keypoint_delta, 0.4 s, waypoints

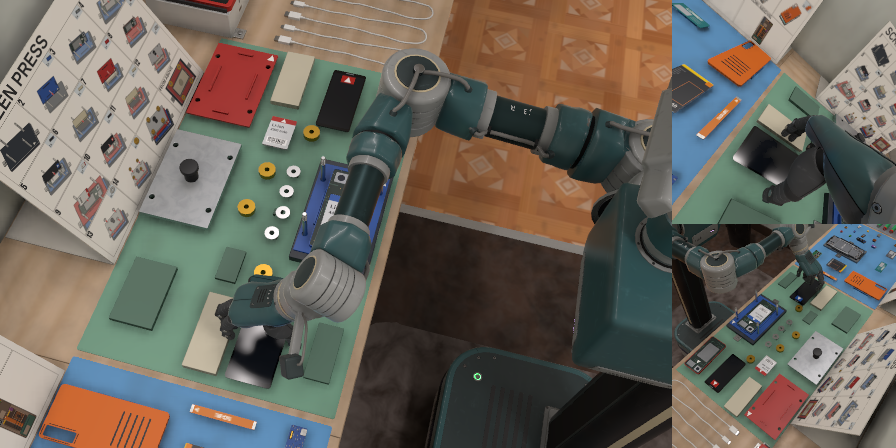R -86 1001 377, 6 100 -1, -96 6 26, 83, tips 15 -2 125, 24 96 125, 6 96 125, -10 40 66, -22 39 59. Base. Camera 1051, 2 87 49, 100 -2 0

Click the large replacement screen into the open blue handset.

R501518500t500500500i500500500m500500500r500500500l500499500 B500500500
